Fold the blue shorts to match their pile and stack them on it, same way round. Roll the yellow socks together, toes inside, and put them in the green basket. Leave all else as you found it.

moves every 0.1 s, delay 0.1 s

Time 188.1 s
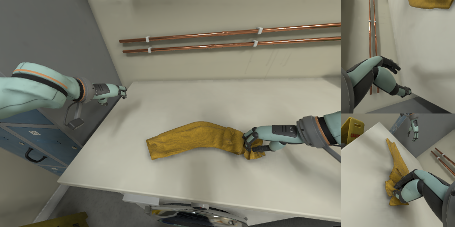C543 R553579293489599507418487556000t513537601i518547605m503546603e626561228 L444556335469576557416507446052t513493605i518428606m503429605e375525260 E515524

Rm501490496
R499503499t505528483i498476487m501490495
hold
Rm500490495
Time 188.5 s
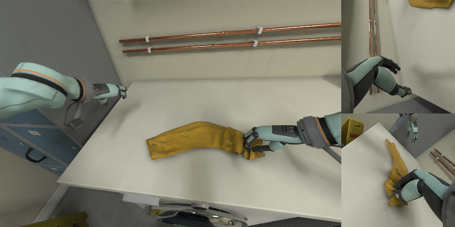C543 R553579293488599508418486556000t513537602i518547605m504546604e626561228 L444556335469576557416507446052t513493605i518428606m503429605e375525260 E515524

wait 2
R500500499499499498500m500490495
R501497500497499495500
R500494500496499493500m501490495
R499492499495498492500t505528483i497475487
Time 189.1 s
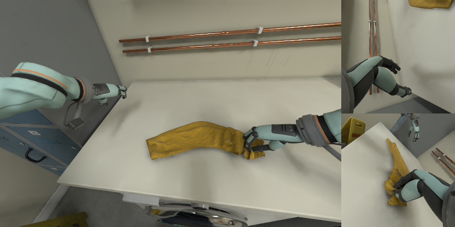C543 R553578293493600505417491555000t513538602i518547605m502544603e625558231 L444556335469576557416507446052t513493605i518428606m503429605e375525259 E515524

R499491499493497490500
R499490500492497488500m501491495
R498491501493498487500t505529482m501490495
R497493501493499487500i497474486
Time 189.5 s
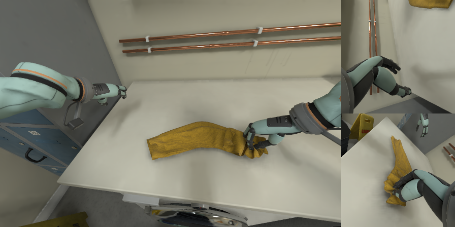C543 R553574293509599494415511551000t513538602i519546606m503544604e621549240 L444556335469576557416507446052t513493605i518428606m503429605e375525259 E515524

R496495501493500488500
R495496502493500488500m499489494
R493497503492500487500
R492497504492500487500
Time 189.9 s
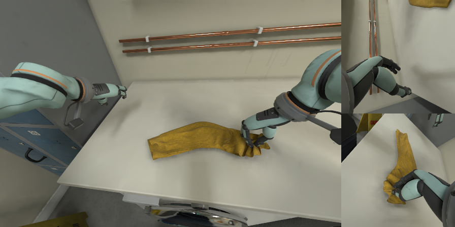C543 R552571294531593481420536548000t514538602i519547606m507545605e614541250 L444556335469576557416507446052t513493605i518428606m503429605e375525259 E515524

R491498504493500487500
R491499504493500488500
R491500504493500488500i497473485
R491501504493500487500
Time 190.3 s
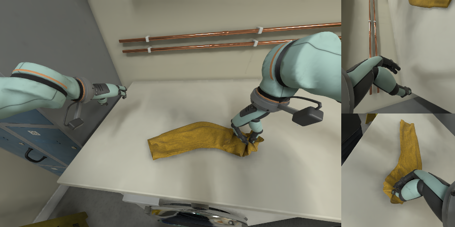C543 R549571296546584472428554543000t514539602i518547606m507545605e604533260 L444556335469576557416507446052t513493605i518428606m503429605e375525259 E515524

R490503505493500487500
R489504506494500488500
R489505505494500489500
R491506504495500491500
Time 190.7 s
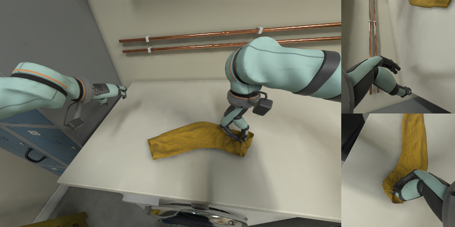C543 R544572298562568462441573535000t515538602i518547606m507545605e591528267 L444556335469576557416507446052t513493605i518428606m503429605e375525259 E515524

R493505503496500493500
R495503502497499495500
Rm497488493
R499501499
